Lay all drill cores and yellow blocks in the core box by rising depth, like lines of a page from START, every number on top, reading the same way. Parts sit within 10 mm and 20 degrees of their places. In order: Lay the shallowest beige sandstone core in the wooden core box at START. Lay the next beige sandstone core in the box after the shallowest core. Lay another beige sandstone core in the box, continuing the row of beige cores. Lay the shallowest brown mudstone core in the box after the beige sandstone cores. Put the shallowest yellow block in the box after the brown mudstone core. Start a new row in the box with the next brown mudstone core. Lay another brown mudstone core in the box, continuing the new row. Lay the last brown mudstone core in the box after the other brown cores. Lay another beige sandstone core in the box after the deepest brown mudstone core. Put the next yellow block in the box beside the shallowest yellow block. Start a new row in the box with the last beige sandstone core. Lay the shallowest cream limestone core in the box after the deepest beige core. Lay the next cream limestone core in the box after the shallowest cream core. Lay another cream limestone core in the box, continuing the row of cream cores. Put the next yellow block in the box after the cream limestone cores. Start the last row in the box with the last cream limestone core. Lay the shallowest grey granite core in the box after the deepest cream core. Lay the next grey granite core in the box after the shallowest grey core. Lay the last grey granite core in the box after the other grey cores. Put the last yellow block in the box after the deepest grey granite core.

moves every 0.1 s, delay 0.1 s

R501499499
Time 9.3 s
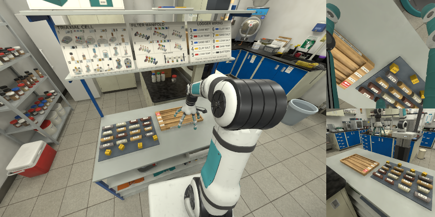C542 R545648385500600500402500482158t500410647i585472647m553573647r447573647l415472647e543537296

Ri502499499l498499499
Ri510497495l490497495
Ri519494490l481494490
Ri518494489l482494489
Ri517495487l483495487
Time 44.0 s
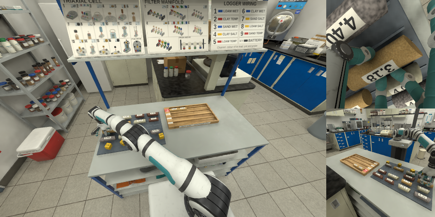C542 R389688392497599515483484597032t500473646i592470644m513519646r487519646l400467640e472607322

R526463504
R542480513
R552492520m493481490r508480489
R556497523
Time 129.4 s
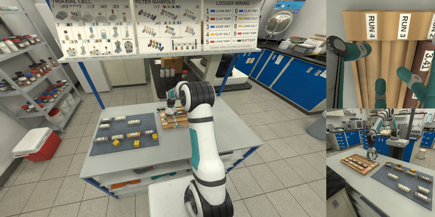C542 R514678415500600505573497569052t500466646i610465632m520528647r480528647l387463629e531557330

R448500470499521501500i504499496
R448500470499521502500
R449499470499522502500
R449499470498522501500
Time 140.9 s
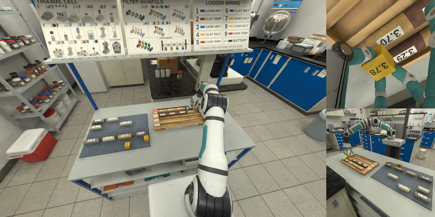C542 R580676451497598517484483597035t500474647i589471645m515520646r485520646l411471645e556581346

B499479500
hold
hold
hold
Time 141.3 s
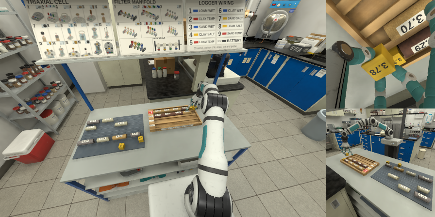C542 R579676451497599517484483597035t500474647i589471645m515520646r485520646l411471645e559581346

R502499499
hold
hold
hold
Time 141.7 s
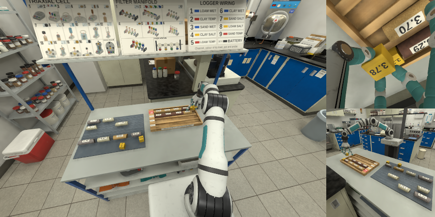C542 R580675451497599517484483597035t500474647i589471645m515520646r485520646l411471645e560581346

hold
R498507498
R496515498501500500500
R496518498
R498516499
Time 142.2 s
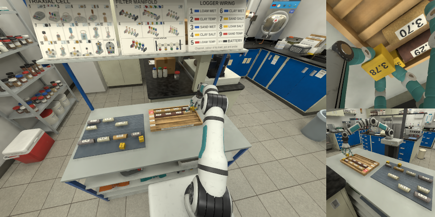C542 R579679451497598517484482597035t500474647i589471645m515520646r485520646l411471645e560582347

R499515499
R500513499
R500508497
R500503496
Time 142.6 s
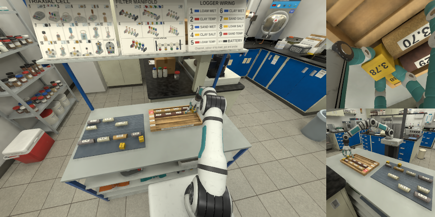C542 R579686451497598518484482597035t500474647i589471645m515520646r485520646l411471645e560584348

R500501497r501494498
R500502499
R500503502496500499500
R499504503491500498500
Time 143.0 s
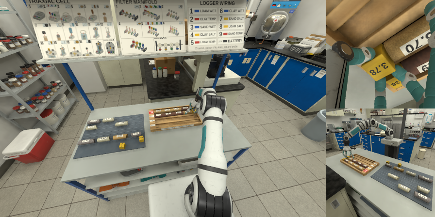C542 R579688451497598518484482597035t500474647i589471645m515520646r485520646l411471645e560584348

R499505504489500498500
R500505504489500498500
R500503501493500499500
hold
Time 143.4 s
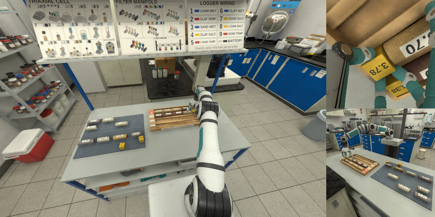C542 R579690452500600503484497599035t500474647i589471645m515520646r485520646l411471645e559600354

hold
hold
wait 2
R499499499t500506498m500496499r500496499
R499498499499500500500t500501500m500499500r500499500
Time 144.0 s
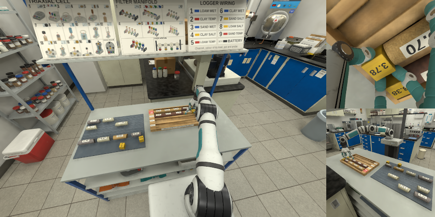C542 R579690452500600501484499599035t500474647i589471645m515520646r485520646l411471645e559603355

Rt500499500m500501500r500501500
R500498499m501501500r499501500
R500497499t500500499
R500495499t500499499m501501500r499502500
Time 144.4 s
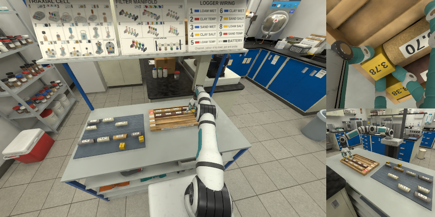C542 R579690452500600500484500599037t500471647i589471645m515521646r484521647l411471645e559604355

R500488499t500496500m503504500r497504500
R499479498t500496500i511496494m503504500r497505500l489497494
R492469493t500498500i513496492r498503500l484495491
R483465487501500500500i513496492l484495490
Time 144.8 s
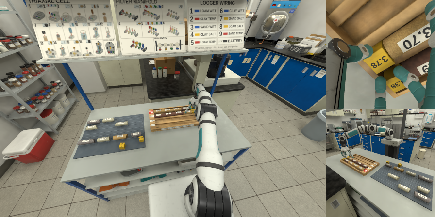C543 R579685452500600500484500599045t500468647i592470644m517524647r482524647l409470644e559601354

R473476479t500498500i512496491m502503500r498502500l488496491
R466492473i509497493l492497493
R460500469500500500500i508497494r499502500l494498495
R455501466501500500500
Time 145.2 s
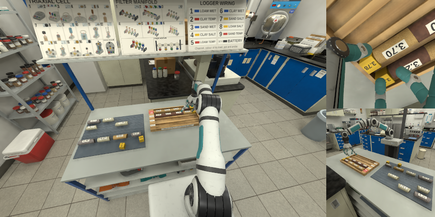C542 R568676444500600501484499599051t500466647i607465633m519527647r480527647l391464632e553581348

R452501463
R451501462i501500499
R451502463500500501500
R451502464501499501500
